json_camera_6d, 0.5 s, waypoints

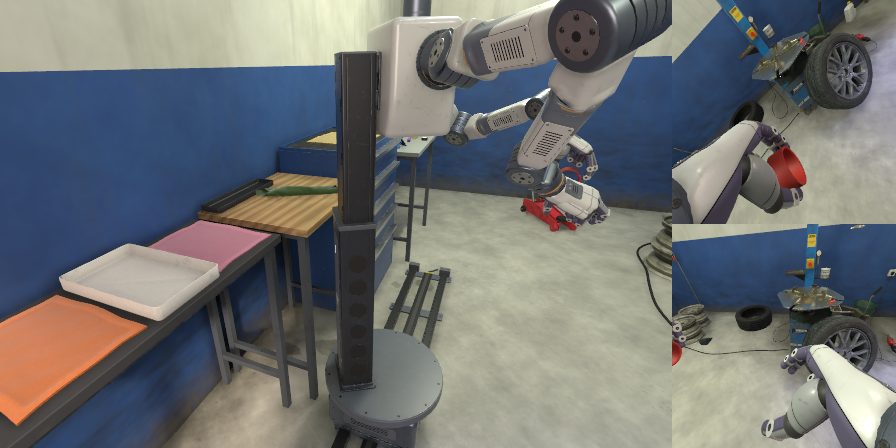R 546 -24 818, 34 47 82, 87 18 -46, 77, tips 15 1 125, 23 93 126, 6 92 125, -10 40 66, -22 39 60. L 673 -135 1012, 2 91 41, -87 -19 46, 52, tips 15 -12 124, 24 -79 125, 6 -78 125, -10 -43 56, -22 -42 51. Base. Camera 1343, -3 -91 -41
{"right": {"position": [0.546, -0.024, 0.818], "rotation": [0.362, -0.866, 0.346, 0.869, 0.179, -0.461], "gripper": 0.077, "thumb": [0.015, 0.001, 0.125], "index": [0.023, 0.093, 0.126], "middle": [0.006, 0.092, 0.125], "ring": [-0.010, 0.040, 0.066], "little": [-0.022, 0.039, 0.060]}, "left": {"position": [0.673, -0.135, 1.012], "rotation": [-0.498, 0.368, -0.786, -0.867, -0.186, 0.462], "gripper": 0.052, "thumb": [0.015, -0.012, 0.124], "index": [0.024, -0.079, 0.125], "middle": [0.006, -0.078, 0.125], "ring": [-0.010, -0.043, 0.056], "little": [-0.022, -0.042, 0.051]}, "base": [0.000, 0.000, 0.000]}

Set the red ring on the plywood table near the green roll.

{"right": {"position": [0.546, -0.025, 0.819], "rotation": [0.361, -0.866, 0.347, 0.869, 0.178, -0.462], "gripper": 0.076, "thumb": [0.015, 0.001, 0.124], "index": [0.023, 0.093, 0.126], "middle": [0.006, 0.092, 0.125], "ring": [-0.010, 0.041, 0.066], "little": [-0.021, 0.039, 0.060]}, "left": {"position": [0.673, -0.135, 1.013], "rotation": [-0.498, 0.368, -0.785, -0.867, -0.186, 0.462], "gripper": 0.037, "thumb": [0.017, -0.042, 0.118], "index": [0.022, -0.064, 0.122], "middle": [0.006, -0.062, 0.121], "ring": [-0.011, -0.042, 0.056], "little": [-0.021, -0.041, 0.052]}, "base": [0.001, 0.002, 0.242]}
